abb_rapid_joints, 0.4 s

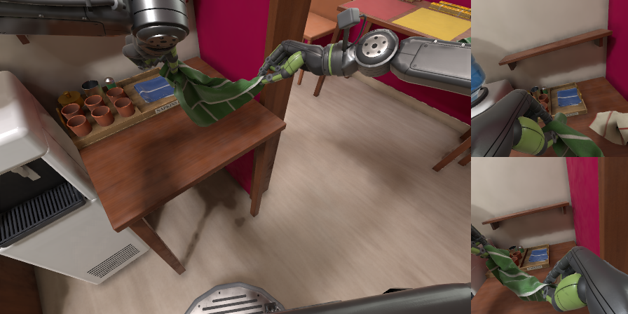R joints 108 60 -113 101 139 -19 12, 542 -139 246, -3 79 -61, 97 16 16, 0, tips 14 41 123, 17 52 125, 7 45 63, -11 43 56, -22 42 51. L joints 122 20 -109 102 68 -86 131, 556 64 284, 37 -17 -91, -71 -69 -16, 0, tips 14 -38 124, 18 -52 124, 7 -45 63, -10 -43 56, -22 -42 51. Torso joints 375. Base. Head -8 52. Camera 97 -13 537, 61 -8 -79, -14 -99 0
T_ROB_R: MoveAbsJ [107.9,59.8,-113.0,101.1,139.1,-18.9,11.8], vmax, fine, tool0;
T_ROB_R: g_MoveTo 0.0;
T_ROB_R: Set_thumb [14.1,41.4,122.8];
T_ROB_R: Set_index [16.6,52.4,124.6];
T_ROB_R: Set_middle [6.5,45.1,62.9];
T_ROB_R: Set_ring [-10.5,42.6,55.8];
T_ROB_R: Set_little [-22.0,41.6,50.9];
T_ROB_L: MoveAbsJ [122.4,20.0,-109.1,101.9,68.1,-86.1,131.3], vmax, fine, tool0;
T_ROB_L: g_MoveTo 0.0;
T_ROB_L: Set_thumb [13.8,-38.4,123.7];
T_ROB_L: Set_index [18.1,-51.7,124.5];
T_ROB_L: Set_middle [6.7,-44.8,62.7];
T_ROB_L: Set_ring [-10.0,-43.3,55.7];
T_ROB_L: Set_little [-21.7,-41.5,51.1];
Set_torso [375.4];
Set_base [0.0,0.0,0.0];
Set_head [-8.0,52.0];

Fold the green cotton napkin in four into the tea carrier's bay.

T_ROB_R: MoveAbsJ [120.2,52.5,-114.1,95.8,132.4,-29.6,16.1], vmax, fine, tool0;
T_ROB_R: Set_thumb [16.6,49.3,120.2];
T_ROB_R: Set_index [18.9,41.3,119.8];
T_ROB_R: Set_middle [6.5,45.1,62.7];
T_ROB_R: Set_ring [-10.8,42.8,55.6];
T_ROB_R: Set_little [-21.3,40.8,51.5];
T_ROB_L: MoveAbsJ [122.4,27.3,-109.3,108.8,63.6,-80.8,128.9], vmax, fine, tool0;
T_ROB_L: Set_thumb [16.8,-50.5,119.7];
T_ROB_L: Set_index [19.1,-40.5,119.6];
T_ROB_L: Set_middle [6.7,-44.8,62.6];
T_ROB_L: Set_ring [-10.2,-43.6,55.5];
T_ROB_L: Set_little [-21.3,-41.5,51.1];
Set_head [-8.1,52.0];
